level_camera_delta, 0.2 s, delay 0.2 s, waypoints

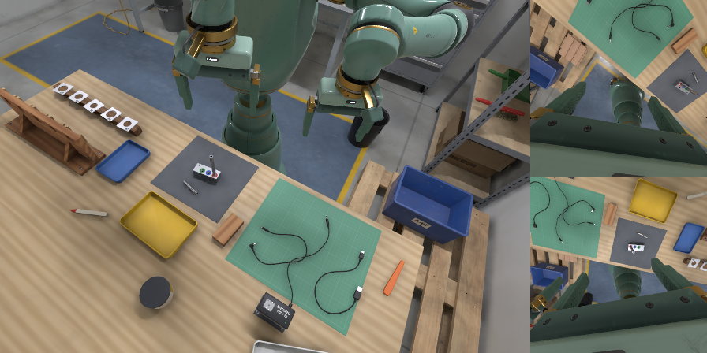R -61 332 368, 0 100 0, -100 0 7, 110. L 177 412 385, 0 100 0, -100 0 7, 110. Base. Camera 683, 6 84 54, 100 -7 0

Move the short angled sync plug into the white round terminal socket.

R498502498500500500500 L499501498500500500500 B532498423
